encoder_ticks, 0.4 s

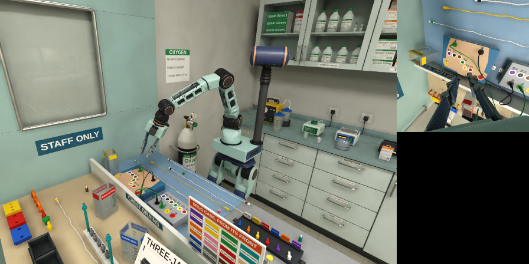R joints -18 30 -35 94 3 41 -41, 614 -155 1085, 28 -31 -91, -43 81 -41, 28. Torso joints 400. Base. Camera 1200 776 1621, -68 -64 -36, -69 72 3
1841,2388,1647,3115,2082,2513,1579,28,400,0,0,2048

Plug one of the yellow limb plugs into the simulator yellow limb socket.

1861,2359,1612,3172,1991,2533,1421,28,400,0,0,2048
